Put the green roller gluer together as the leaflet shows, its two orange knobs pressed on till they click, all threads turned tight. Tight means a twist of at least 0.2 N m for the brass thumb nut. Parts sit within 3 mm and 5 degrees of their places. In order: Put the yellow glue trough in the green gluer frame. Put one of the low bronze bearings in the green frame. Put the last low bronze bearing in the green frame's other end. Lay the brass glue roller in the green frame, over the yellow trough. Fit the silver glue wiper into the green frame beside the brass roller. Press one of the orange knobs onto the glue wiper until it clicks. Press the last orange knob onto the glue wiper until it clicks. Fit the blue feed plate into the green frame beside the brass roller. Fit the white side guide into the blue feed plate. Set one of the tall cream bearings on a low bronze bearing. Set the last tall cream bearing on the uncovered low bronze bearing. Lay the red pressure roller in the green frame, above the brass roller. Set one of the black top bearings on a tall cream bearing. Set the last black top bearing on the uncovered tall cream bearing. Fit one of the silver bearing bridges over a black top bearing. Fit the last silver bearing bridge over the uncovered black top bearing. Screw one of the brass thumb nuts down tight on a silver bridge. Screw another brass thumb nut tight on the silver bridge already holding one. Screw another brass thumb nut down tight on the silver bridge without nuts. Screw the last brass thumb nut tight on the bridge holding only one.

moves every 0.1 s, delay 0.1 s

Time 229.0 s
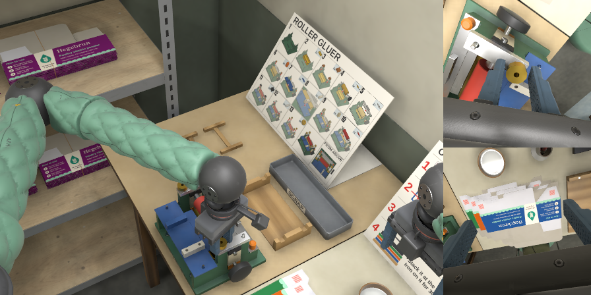C547 R583708369500600500549500413110e598669244 L502749408500600500441500419031e394705472

L500498498500442500500
L499498498500441500500
L499498499500442500500
L500499499500442500500
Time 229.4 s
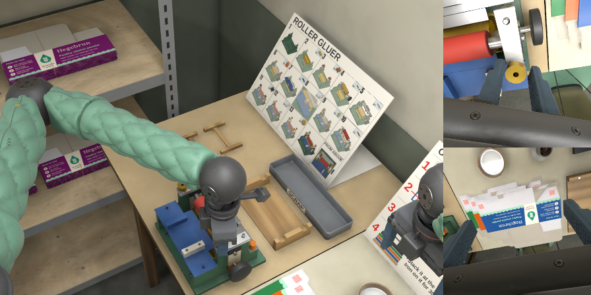C547 R583708369500600500549500413110e598669244 L502749408500600500521500402031e394705472

L500499499500443500500e503503500
L499499498500442500500
L499498499500444500500
L500498499500443500500e504501500
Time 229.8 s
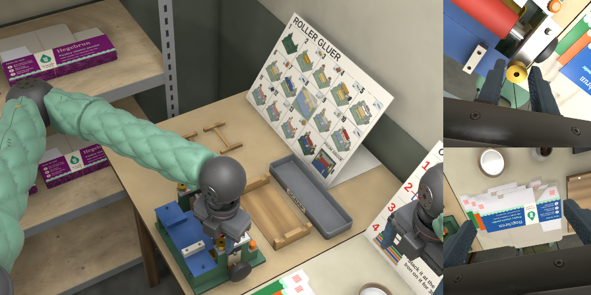C547 R583708369500600500549500413110e598669244 L502749408500600500587500450031e394706472

L500498499500443500500
L500498498500442500500
L499499498500446500500
L499499499500466500500
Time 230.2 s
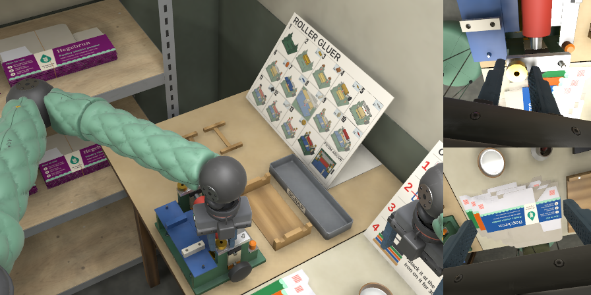C547 R583708369500600500549500413110e598669244 L502749408500600500595500530031e394706472

L499498499500486500500
hold
L500498498500500500470
hold
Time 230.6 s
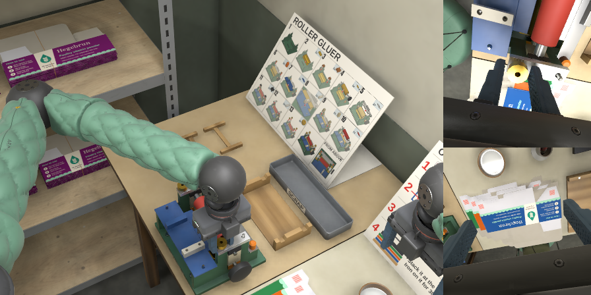C547 R583708369500600500549500413110e598669244 L502749408500600500587500550031e394707472

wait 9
L499499498
hold
hold
L499499498500524500500
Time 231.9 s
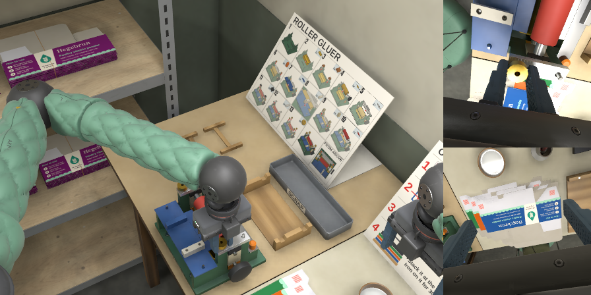C547 R583708369500600500549500413110e598669244 L502749408500600500587500550024e394707472

L499499498500547500500
L499499498500558500500e503497501
L499499498500557500500
L499499498500558500500
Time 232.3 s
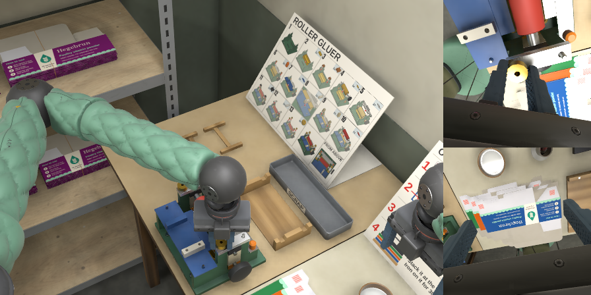C547 R583709369500600500549500413110e598669244 L502749408500600500599500488024e394706472

L499499498500558500500
L500498498500558499500
L500498498500557500500
L500498498500557500500e502499501
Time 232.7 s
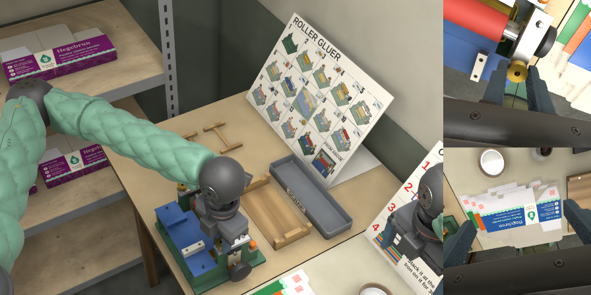C547 R583709369500600500549500413110e598669244 L502749408500600500558500418024e394706472

L500498498500558500500
L500498498500559500500
L500498497499558500500
L500498497499558500500e504500500
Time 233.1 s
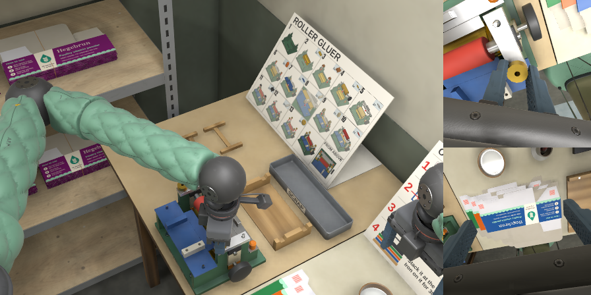C547 R583709369500600500549500413110e598669244 L502749408500600500478500402024e394705472

L500498497500558500500
L500498497500558500500
L500498497499558500500
L500498496499557500500e504500500
